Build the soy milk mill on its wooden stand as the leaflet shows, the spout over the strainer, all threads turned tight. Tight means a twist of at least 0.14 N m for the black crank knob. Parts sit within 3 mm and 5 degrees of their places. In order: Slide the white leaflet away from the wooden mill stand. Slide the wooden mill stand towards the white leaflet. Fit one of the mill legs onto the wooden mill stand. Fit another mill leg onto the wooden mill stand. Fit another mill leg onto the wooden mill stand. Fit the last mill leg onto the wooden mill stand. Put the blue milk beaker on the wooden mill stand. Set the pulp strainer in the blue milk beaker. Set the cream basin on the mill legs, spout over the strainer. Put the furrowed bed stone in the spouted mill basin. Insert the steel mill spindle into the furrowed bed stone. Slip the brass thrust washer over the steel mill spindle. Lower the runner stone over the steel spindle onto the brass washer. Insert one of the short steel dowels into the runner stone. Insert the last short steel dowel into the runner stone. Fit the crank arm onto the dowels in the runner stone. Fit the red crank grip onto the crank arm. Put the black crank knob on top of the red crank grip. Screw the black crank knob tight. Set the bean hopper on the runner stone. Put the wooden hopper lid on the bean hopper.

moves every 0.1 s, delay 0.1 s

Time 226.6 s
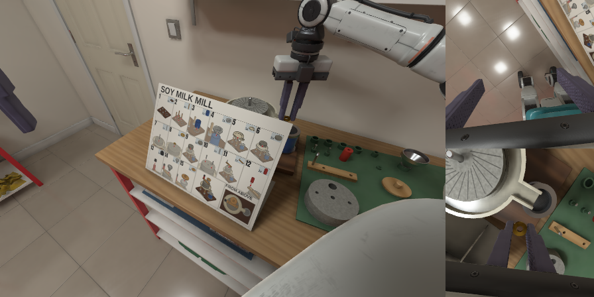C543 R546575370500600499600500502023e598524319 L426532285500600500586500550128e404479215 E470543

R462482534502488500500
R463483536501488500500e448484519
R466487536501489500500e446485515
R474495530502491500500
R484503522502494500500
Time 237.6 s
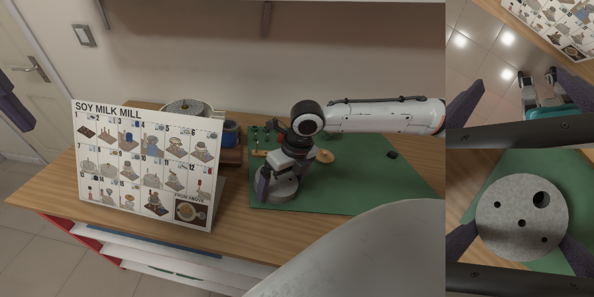C543 R545619329500600500590500543128e615537305 L426532285500600500586500550128e404479215 E470543

R500500500500500500460
R500500500500500500460
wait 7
R500500499
hold
hold
R500497499
R500493499
R500490499
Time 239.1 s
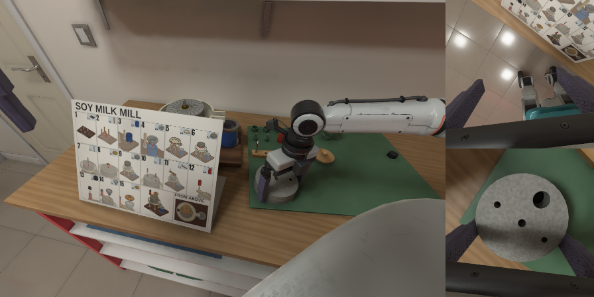C543 R545618328500600499590500543128e615537305 L426532285500600500586500550128e404479214 E470543

R499487501
hold
R499489501
hold
hold
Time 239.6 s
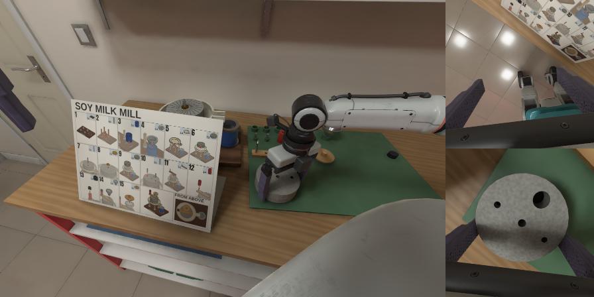C543 R545615328500600499590500543128e615537305 L426532285500600500586500550128e404479214 E470543

R502485506501501501500
R506474513502502501500
R510467523502504501500
R512466527501505500500
R510464531502505500500
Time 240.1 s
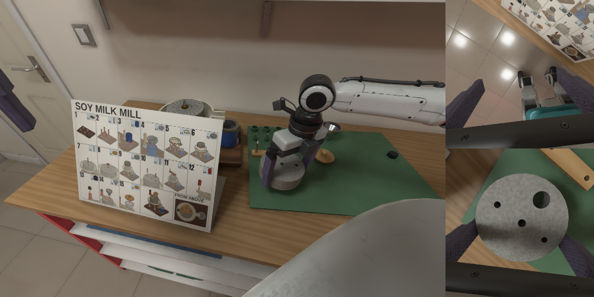C543 R549604337500600499593501538128e616536303 L426532285500600500586500550128e404479214 E470543

R508464531502504500500
R504463531501504500500
R500463531502505500500
R494462529502505500500
R490461527502505500500
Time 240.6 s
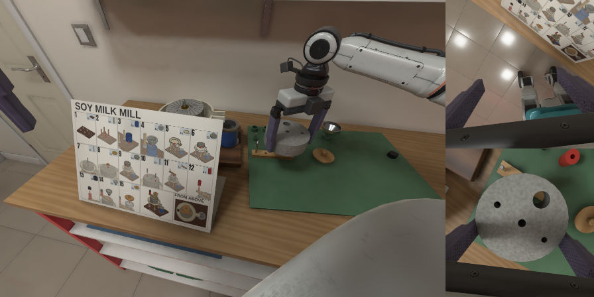C543 R551586353500600499596500530128e610532310 L426532285500600500586500550128e404479214 E470543

R485461525502504501500e478484518
R481462523502504501500e475481518
R477463520502505500500
R474464518502505500500
R471466516502504500500
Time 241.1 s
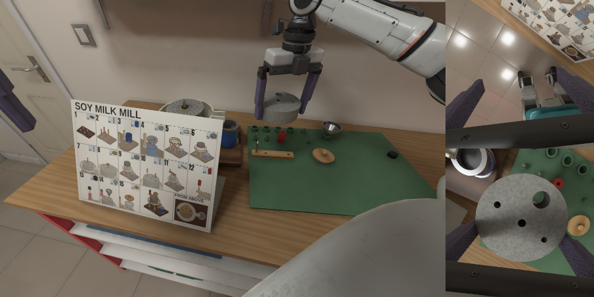C543 R540568365500600499598500521128e595523320 L426532285500600500586500550128e404479214 E470543

R470470513502505500500
R472480509502504501500
R479489506502503501500
R489495503
hold
